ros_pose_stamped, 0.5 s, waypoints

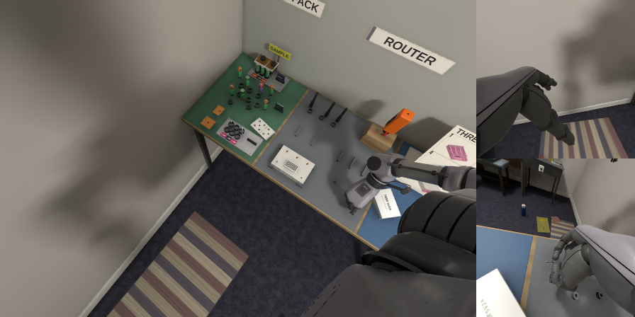R 11 -471 25, -26 -3 -97, 13 99 -6, 0, tips 15 36 108, 22 55 109, 5 43 71, -11 41 62, -27 38 57. L 195 293 218, 22 -20 -96, -89 -45 -11, 96, tips 15 12 123, 26 -105 124, 5 -106 125, -16 -106 122, -40 -102 103. Base. Camera 202 -37 909, 27 -24 -93, -66 -75 0
right_pose: {position: {x: 0.0109, y: -0.4712, z: 0.0250}, orientation: {x: -0.071, y: -0.989, z: 0.023, w: 0.128}}
right_gripper: {position: 0.0000}
right_thumb: {thumb_x: 0.0150, thumb_y: 0.0357, thumb_z: 0.1077}
right_index: {index_x: 0.0215, index_y: 0.0545, index_z: 0.1093}
right_middle: {middle_x: 0.0050, middle_y: 0.0435, middle_z: 0.0708}
right_ring: {ring_x: -0.0115, ring_y: 0.0409, ring_z: 0.0621}
right_little: {little_x: -0.0271, little_y: 0.0377, little_z: 0.0567}
left_pose: {position: {x: 0.1955, y: 0.2930, z: 0.2176}, orientation: {x: 0.838, y: -0.525, z: 0.147, w: 0.027}}
left_gripper: {position: 0.0960}
left_thumb: {thumb_x: 0.0150, thumb_y: 0.0120, thumb_z: 0.1231}
left_index: {index_x: 0.0259, index_y: -0.1054, index_z: 0.1244}
left_middle: {middle_x: 0.0050, middle_y: -0.1062, middle_z: 0.1253}
left_ring: {ring_x: -0.0161, ring_y: -0.1063, ring_z: 0.1217}
left_little: {little_x: -0.0397, little_y: -0.1020, little_z: 0.1032}
base: {forward: 0.0000, left: 0.0000, turn_left: 0.000}

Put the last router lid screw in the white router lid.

right_pose: {position: {x: 0.0104, y: -0.4713, z: 0.0649}, orientation: {x: -0.075, y: -0.989, z: 0.023, w: 0.128}}
right_thumb: {thumb_x: 0.0154, thumb_y: 0.0373, thumb_z: 0.1072}
right_index: {index_x: 0.0219, index_y: 0.0533, index_z: 0.1094}
right_middle: {middle_x: 0.0050, middle_y: 0.0435, middle_z: 0.0707}
right_ring: {ring_x: -0.0114, ring_y: 0.0410, ring_z: 0.0621}
right_little: {little_x: -0.0271, little_y: 0.0377, little_z: 0.0573}
base: {forward: 0.0002, left: 0.0000, turn_left: 0.000}
